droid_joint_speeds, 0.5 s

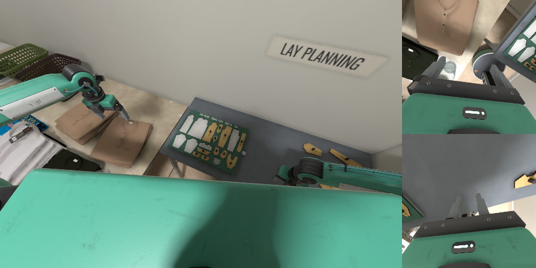R joints 63 81 -116 132 46 -57 95, 285 -372 66, 1 0 -100, -50 -87 0, 34. L joints 69 77 -77 113 -97 85 -144, 485 437 250, 0 0 -100, 0 -100 0, 110. Torso joints 821. Base. Camera 122 5 747, 52 4 -86, 7 -100 0

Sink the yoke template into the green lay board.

[-0.16, 0.55, -0.03, -0.16, 0.10, 0.44, -0.64, 0.67, 0.00, 0.00, 0.00, 0.00, 0.00, 0.00, 0.00, 0.00, 0.000, 0.000, 0.000, 0.000]
